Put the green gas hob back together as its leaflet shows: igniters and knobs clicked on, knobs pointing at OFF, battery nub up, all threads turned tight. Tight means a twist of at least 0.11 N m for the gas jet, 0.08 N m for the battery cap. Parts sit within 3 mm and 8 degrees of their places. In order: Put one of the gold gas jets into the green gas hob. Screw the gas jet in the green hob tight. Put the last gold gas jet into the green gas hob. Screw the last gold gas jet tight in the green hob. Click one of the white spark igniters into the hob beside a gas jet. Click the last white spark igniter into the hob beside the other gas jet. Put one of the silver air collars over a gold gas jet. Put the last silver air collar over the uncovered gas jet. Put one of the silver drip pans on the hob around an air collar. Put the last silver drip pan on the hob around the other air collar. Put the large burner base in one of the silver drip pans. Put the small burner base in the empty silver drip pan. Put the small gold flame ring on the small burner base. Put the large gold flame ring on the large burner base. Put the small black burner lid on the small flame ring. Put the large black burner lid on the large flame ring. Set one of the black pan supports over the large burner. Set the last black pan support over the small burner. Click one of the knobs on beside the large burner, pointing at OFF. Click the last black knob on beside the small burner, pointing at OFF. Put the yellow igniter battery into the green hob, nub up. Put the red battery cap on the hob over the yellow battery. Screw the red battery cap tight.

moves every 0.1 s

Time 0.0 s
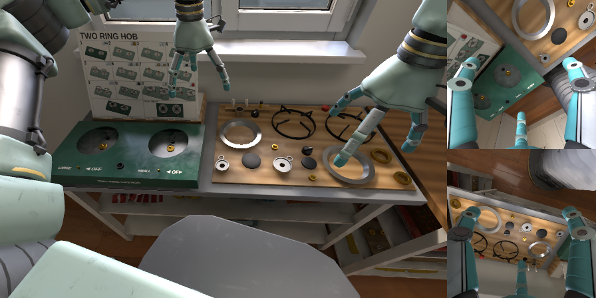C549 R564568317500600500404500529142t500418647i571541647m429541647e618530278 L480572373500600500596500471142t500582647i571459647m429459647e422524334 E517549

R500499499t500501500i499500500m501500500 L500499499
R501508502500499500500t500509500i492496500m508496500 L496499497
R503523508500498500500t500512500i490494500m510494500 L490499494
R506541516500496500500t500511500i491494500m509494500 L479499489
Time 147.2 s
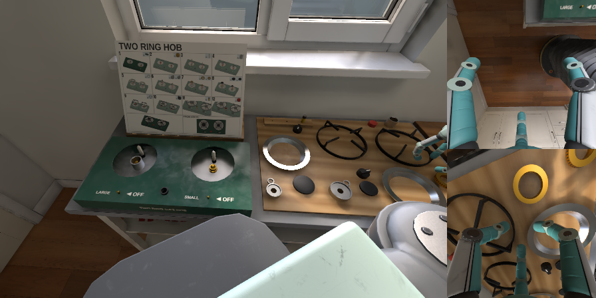C549 R664623348500600500421500438047t500468647i528516647m472516646e634551285 L371571282501600500590499543142t500582647i571459647m429459647e360529214 E475549

hold
hold
hold
hold
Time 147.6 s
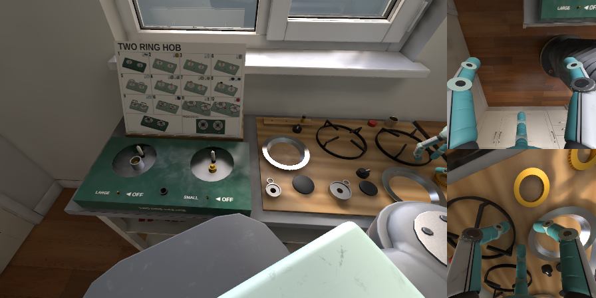C549 R664624347499600500421499438047t500468647i528516647m472516646e631551286 L372570282500600500590500543142t500582647i571459647m429459647e358528215 E475549

hold
hold
hold
hold
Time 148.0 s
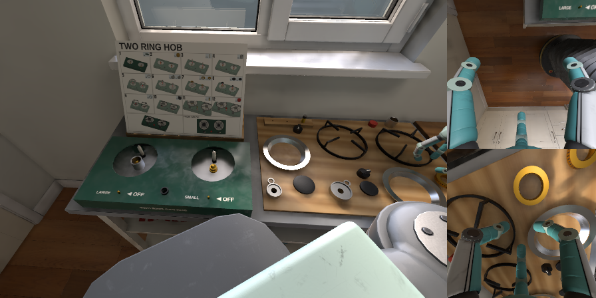C549 R664624348500600500421500438047t500468647i528516647m472516646e633551286 L372570282500600500590500543142t500582647i571459647m429459647e359528215 E475549

hold
hold
hold
hold
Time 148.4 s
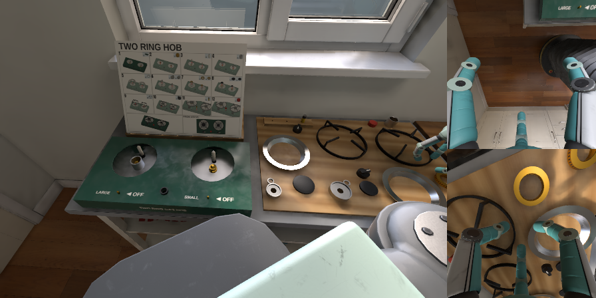C549 R664624348500600500421500438047t500468647i528516647m472516646e632551286 L372570282500600500590500543142t500582647i571459647m429459647e359528215 E475549

hold
hold
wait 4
R491490509501499500500
R481484522503499500500
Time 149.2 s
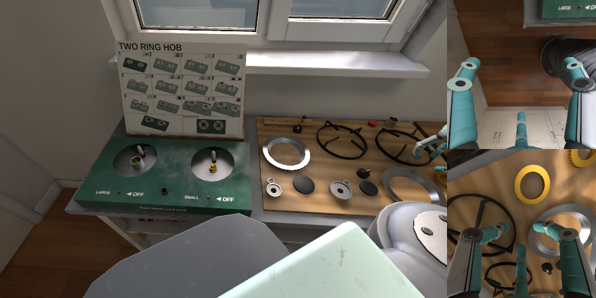C549 R663622349500600500422500438047t500468647i528516647m472516646e632551287 L372570282500600500590500543142t500582647i571459647m429459647e359528215 E475549

R467483540507497499500
R458488551510495499500
R451493559513493498500
R449496561515493498500
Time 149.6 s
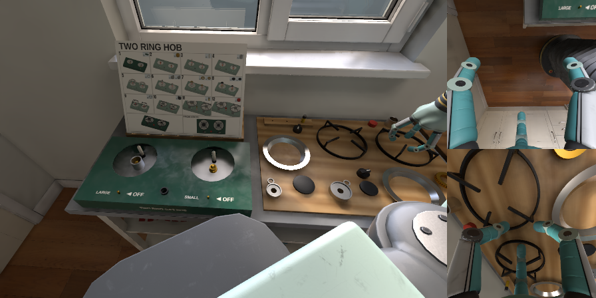C549 R648619368501599513426509434047t500468647i528516647m472516646e630551292 L372570282500600500590500543142t500582647i571459647m429459647e359528215 E475549

R449498561516493498500
R450498560516493498500
R453498556513494498500
R458498551510495498500
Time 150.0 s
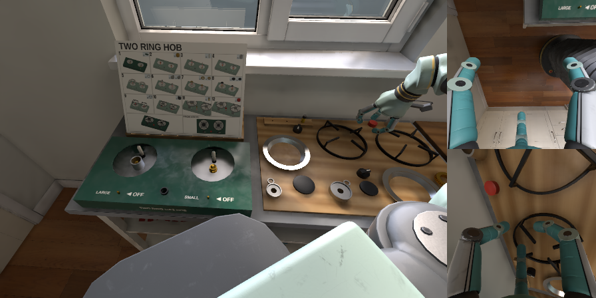C549 R630619390502595530432523431047t500468647i528516647m472516646e626553301 L372570282500600500590500543142t500582647i571459647m429459647e359528215 E475549

R466499541507497499500
R474499532
R484498518
hold
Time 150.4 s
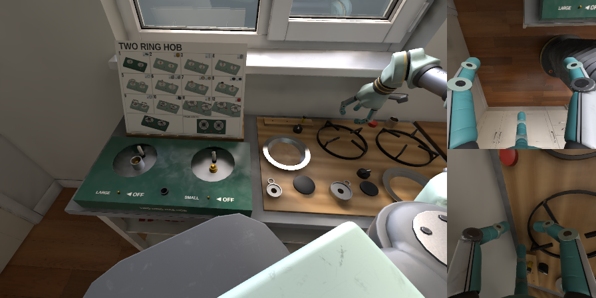C549 R622619401502594534433526431047t500468647i528516647m472516646e621556310 L372570282500600500590500543142t500582647i571459647m429459647e359528214 E475549

hold
hold
hold
hold
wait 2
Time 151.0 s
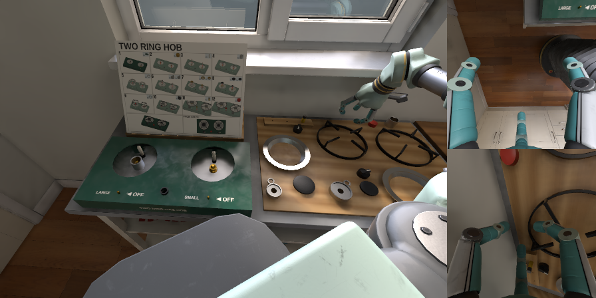C549 R622619401502594534433526431047t500468647i528516647m472516646e621556311 L372570282500600500590500543142t500582647i571459647m429459647e359528214 E475549

hold
hold
B498497500
B493488500
B486476500
